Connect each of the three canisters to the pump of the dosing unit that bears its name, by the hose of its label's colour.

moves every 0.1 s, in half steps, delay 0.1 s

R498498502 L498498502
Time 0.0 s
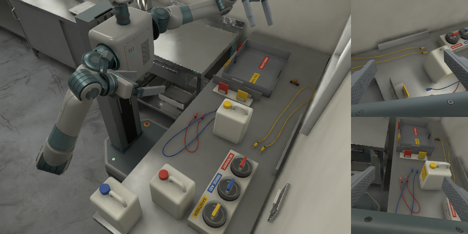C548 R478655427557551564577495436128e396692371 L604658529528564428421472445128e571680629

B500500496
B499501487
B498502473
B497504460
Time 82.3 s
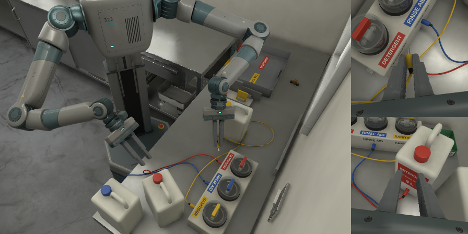C548 R473722384560565453439499421028e349695422 L543740413507585448401500488012e590666510

L424516481498472500500e449538416
L451508488
L476504496500492500500
hold
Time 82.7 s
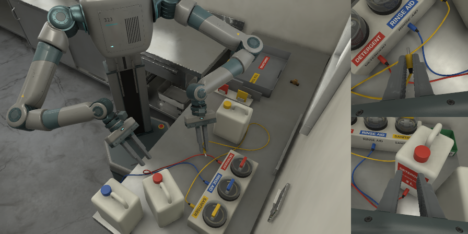C548 R472722384560565453439499421028e349696422 L531742409515585449404501473012e584671500

hold
hold
hold
hold
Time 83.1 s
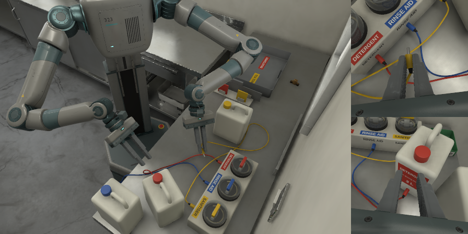C548 R472722384560565453439499421028e349696422 L531743409515585449404500472012e583671500

L500500502
L501500504
hold
hold
hold
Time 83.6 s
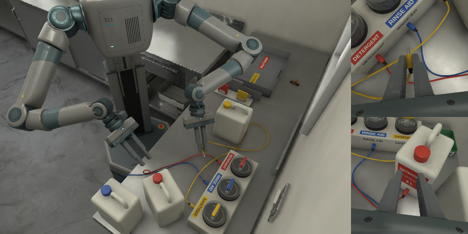C548 R473722384560565453439499421028e349696422 L531743410515585449404500472012e584671500

hold
B499498503
B496491514
B491482529
B487473543
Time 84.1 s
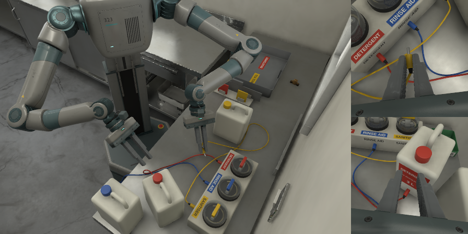C548 R475722385561565455442499419028e350696419 L533743412516585450405500470012e581671507

B483465554
B481458564
B480454571
B480453573
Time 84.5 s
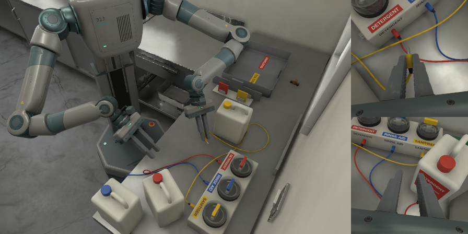C548 R484721396568565466456499410028e356696407 L536743433525585453411500454012e567671535

B480455572
B481458567
B483463560
B486469549
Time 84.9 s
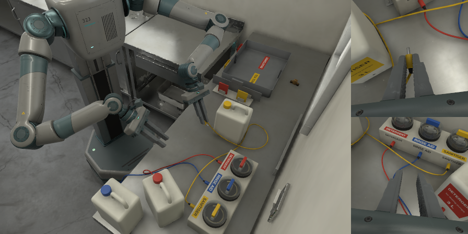C548 R492722410574565481476499403028e365696395 L536743457534585459423500437012e546671564

B489477536
B494487521
hold
hold
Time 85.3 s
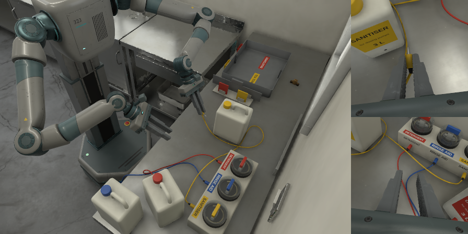C548 R495721417575565488485499401028e369696391 L534743468538585462429501430012e538671572

hold
hold
hold
hold
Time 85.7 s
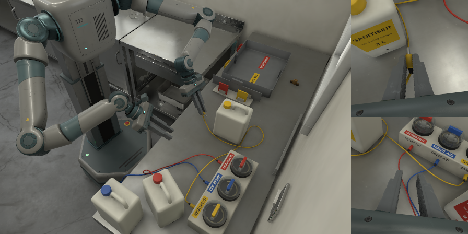C548 R496722418575565488485499401028e370696391 L536743468537585462429500430012e538671572

hold
hold
hold
hold
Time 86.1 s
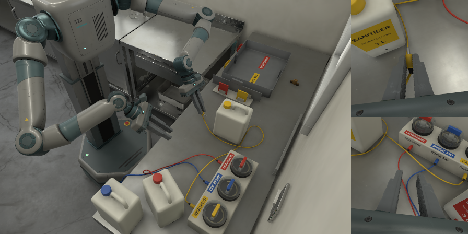C548 R496722417575565488485499401028e369696391 L535743468538585462429500430012e538671572

hold
R520492514506504503520 L508518512498492498500
R546486528512508504500 L521540522496484497500
R578478544517512507500 L533564532495474495500
